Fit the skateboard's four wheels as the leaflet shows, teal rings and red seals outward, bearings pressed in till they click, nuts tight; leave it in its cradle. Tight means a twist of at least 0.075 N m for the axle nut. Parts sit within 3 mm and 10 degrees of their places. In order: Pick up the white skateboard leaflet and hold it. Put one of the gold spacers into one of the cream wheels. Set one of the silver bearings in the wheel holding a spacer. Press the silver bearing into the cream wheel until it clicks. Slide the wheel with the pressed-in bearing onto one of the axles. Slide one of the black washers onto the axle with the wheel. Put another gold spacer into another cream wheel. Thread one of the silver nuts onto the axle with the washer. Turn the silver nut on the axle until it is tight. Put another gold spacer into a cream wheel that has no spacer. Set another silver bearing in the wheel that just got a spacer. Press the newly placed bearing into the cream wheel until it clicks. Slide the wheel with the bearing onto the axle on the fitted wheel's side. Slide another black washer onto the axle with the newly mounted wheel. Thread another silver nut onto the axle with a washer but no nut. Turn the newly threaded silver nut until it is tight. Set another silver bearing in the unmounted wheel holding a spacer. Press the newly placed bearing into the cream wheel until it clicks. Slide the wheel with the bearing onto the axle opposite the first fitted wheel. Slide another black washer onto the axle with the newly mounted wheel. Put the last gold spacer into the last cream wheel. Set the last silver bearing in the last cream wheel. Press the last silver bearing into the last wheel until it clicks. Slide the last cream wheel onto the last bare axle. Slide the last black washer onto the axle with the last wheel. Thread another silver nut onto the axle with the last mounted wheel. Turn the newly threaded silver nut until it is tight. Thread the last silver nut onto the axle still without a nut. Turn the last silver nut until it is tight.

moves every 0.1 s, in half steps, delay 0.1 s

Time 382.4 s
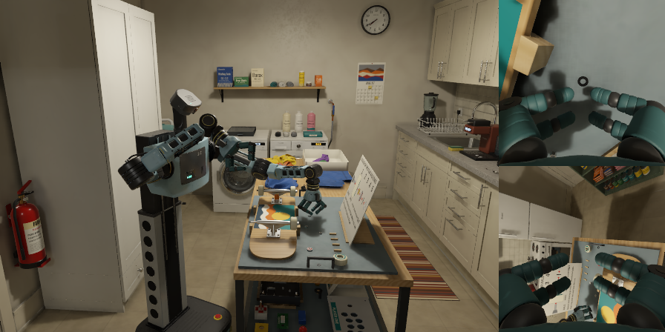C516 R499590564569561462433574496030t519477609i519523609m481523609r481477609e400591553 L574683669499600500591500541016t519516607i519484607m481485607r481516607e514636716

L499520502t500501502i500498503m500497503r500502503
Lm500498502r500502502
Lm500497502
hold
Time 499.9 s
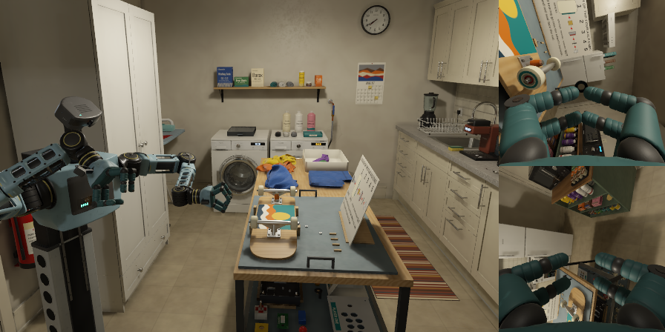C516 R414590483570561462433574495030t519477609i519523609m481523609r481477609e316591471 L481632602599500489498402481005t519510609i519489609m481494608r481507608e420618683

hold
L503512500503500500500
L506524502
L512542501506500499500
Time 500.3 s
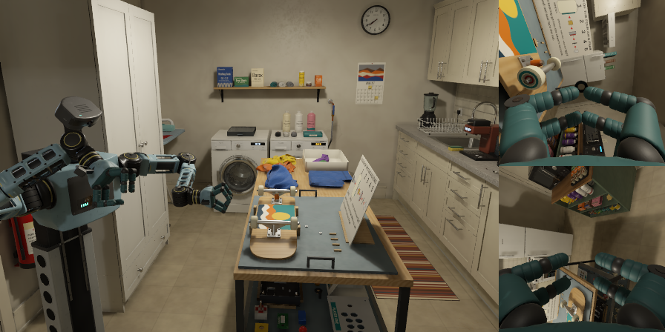C516 R414590483569561462433574495030t519477609i519523609m481523609r481477609e317591471 L482633602599500489498402480005t519510609i519489609m481494608r481507608e420618683

L519556501508500499500
L523572499510500500500
L526582502511500498500
L527584500511500498500
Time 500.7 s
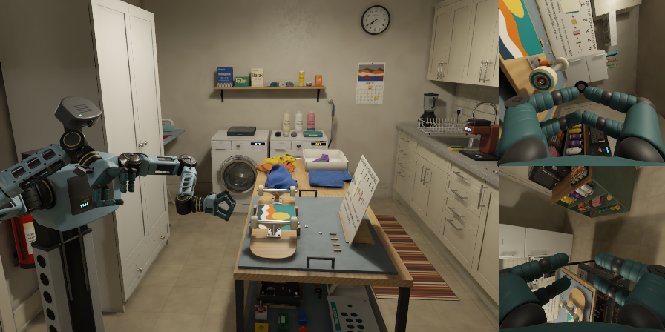C516 R414590483569561462433574495030t519477609i519523609m481523609r481477609e317591471 L486645601599500489497403475005t519510609i519489609m481494608r481507608e422621680

L526584502511500498500
L523574502510500500500
L519564501510500500500
L514552501
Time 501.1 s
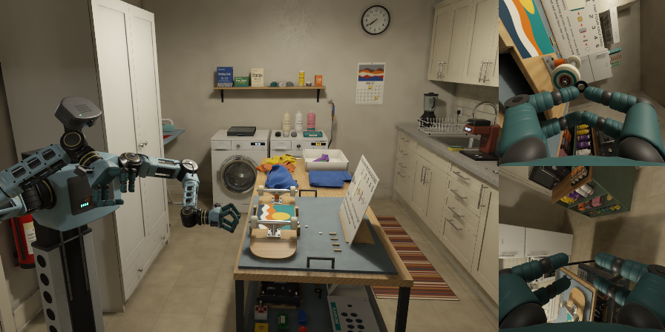C516 R414590483569561462433574495030t519477609i519523609m481523609r481477609e317591471 L490658602599500490497405470005t519510609i519489609m481494608r481507608e423626676

L510536500506500499500
L506522502
L502510501
hold
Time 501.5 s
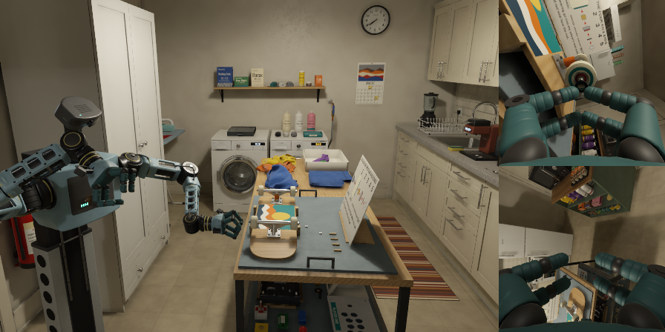C516 R414590483569561462433574495030t519477609i519523609m481523609r481477609e317591471 L492662602599499490496406467005t519510609i519489609m481494608r481507608e423628674

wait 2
L502498497502498501500
L506496495
L511496495
L514498498499500502500
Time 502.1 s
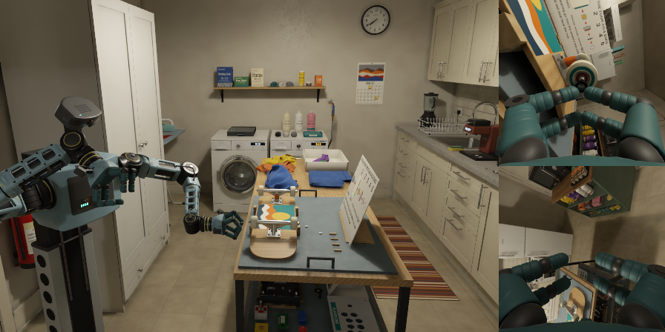C516 R414590483569561462433574495030t519477609i519523609m481523609r481477609e316591471 L492663601600500490497406467005t519510609i519489609m481494608r481507608e424628674

L516498499
L513498499e506494492
L510498500
L507500500
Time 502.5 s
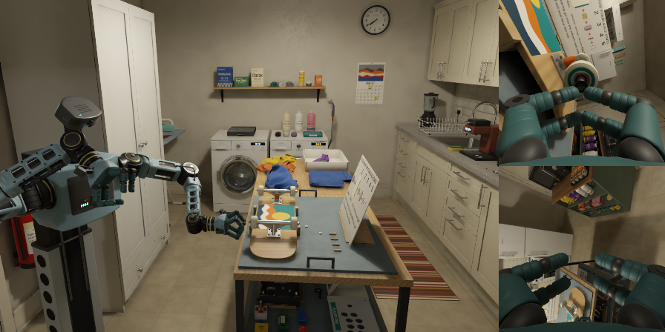C516 R414590483569561462433574495030t519477609i519523609m481523609r481477609e316591471 L495662601600501490497406467005t519510609i519489609m481494608r481507608e424628673

hold
hold
L500498500
hold
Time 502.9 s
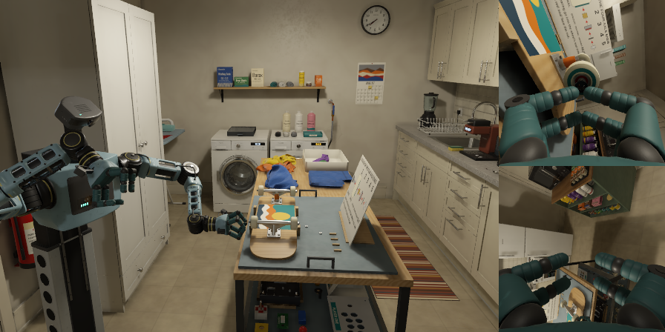C516 R414590483569561462433574495030t519477609i519523609m481523609r481477609e316591471 L496663601600501490498406467005t519510609i519489609m481494608r481507608e424627672

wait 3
L499498502501500498500
L502498501
L504500501
L506500499
L504498501
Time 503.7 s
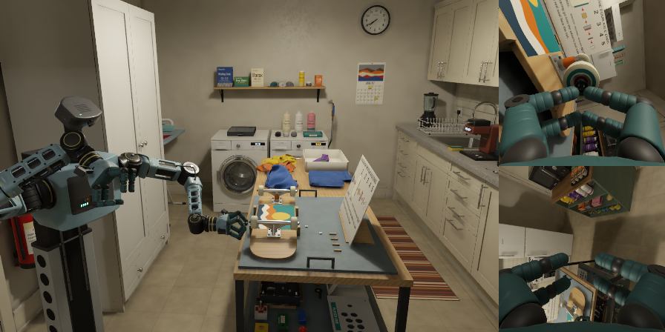C516 R414590483569561462433574495030t519477609i519523609m481523609r481477609e316591471 L497663600600500490497406467005t519510609i519489609m481494608r481507608e425628672

L504498501
L504498501
L504498501
L506498499
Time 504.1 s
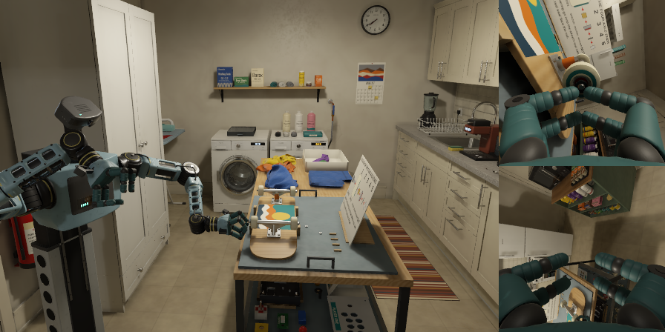C516 R414590483569561462433574495030t519477609i519523609m481523609r481477609e316591471 L498663600600500490497406467005t519510609i519489609m481494608r481507608e425628672

L507498500
L509498501
L509498501
hold
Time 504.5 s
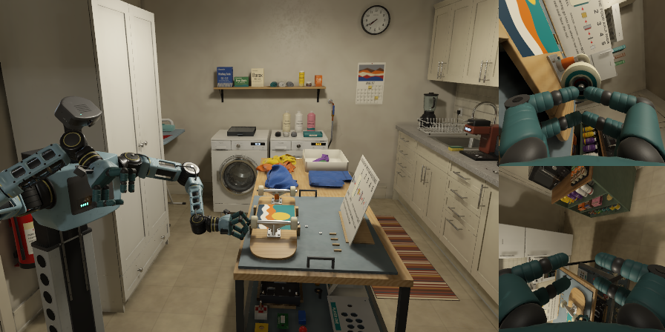C516 R414590483569561462433574495030t519477609i519523609m481523609r481477609e316591471 L500663600600500490497406467005t519510609i519489609m481494608r481507608e425628671

hold
hold
hold
hold
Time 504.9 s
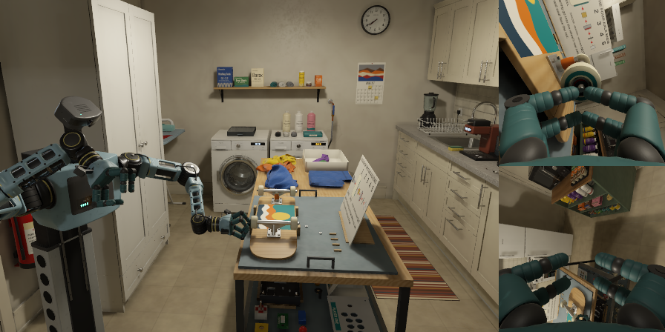C516 R414590483569561462433574495030t519477609i519523609m481523609r481477609e316591471 L500663600600500490497406467005t519510609i519489609m481494608r481507608e425628671

hold
hold
Lt500498499
Lt500499500i500502499m500501500r500499500
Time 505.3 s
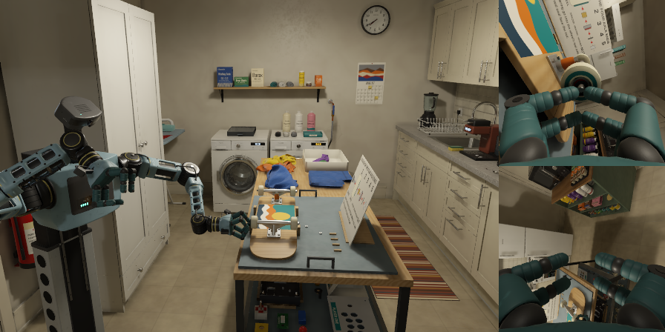C516 R414590483569561462433574495030t519477609i519523609m481523609r481477609e316591471 L500663600600500490497406467005t519510609i519489609m481494608r481507608e425628671

Lt500501500i500499500m500499500r500501500
Lt500503500i500497500m500497500r500503500
Lt500506500i500494500m500495500r500505500
Lt500510500i500488500m500488501r500512501
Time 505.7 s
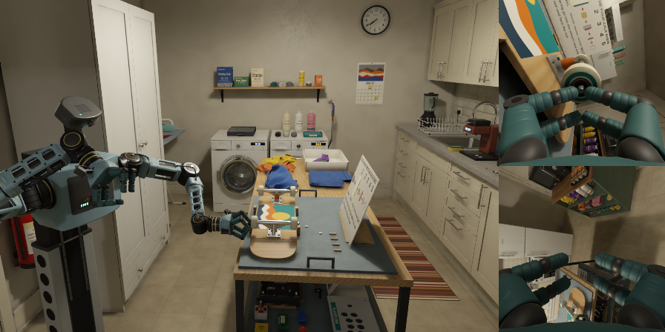C516 R414590483569561462433574495030t519477609i519523609m481523609r481477609e316591471 L500662600600500490497406467010t519512609i519486609m481491608r481509608e425628671

Li500493500
Lt500507500
Lm500496500
Lr500502500
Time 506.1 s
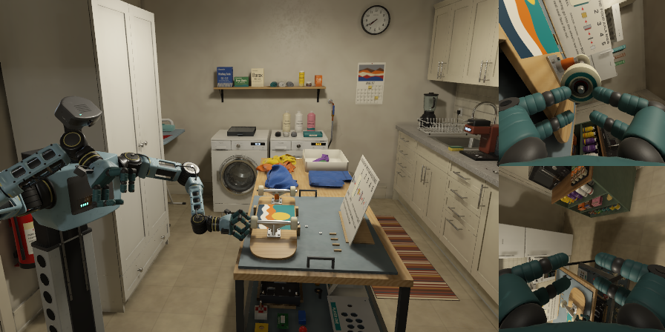C516 R414590483569561462433574495030t519477609i519523609m481523609r481477609e316591471 L500662600600500490497406467025t519521609i519480609m481481609r481519609e425628671

Lm500499500
L497500500t500499500
L494500501
L476498502497500500500
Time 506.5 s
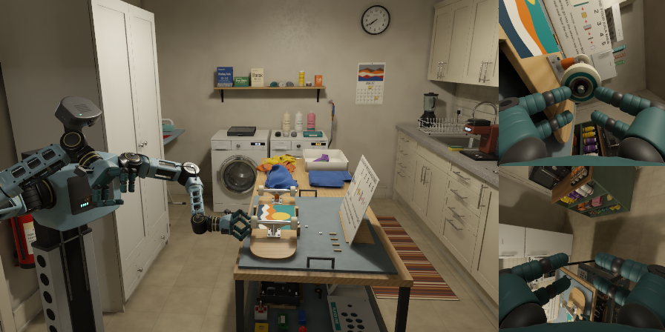C516 R414590483569561462433574495030t519477609i519523609m481523609r481477609e316591471 L500663600600500490497406467026t519521609i519480609m481480609r481520609e425628671

L458498504492496501500t500499500
L458494504473486510500
L470490503452474519500
L487486501432464530500
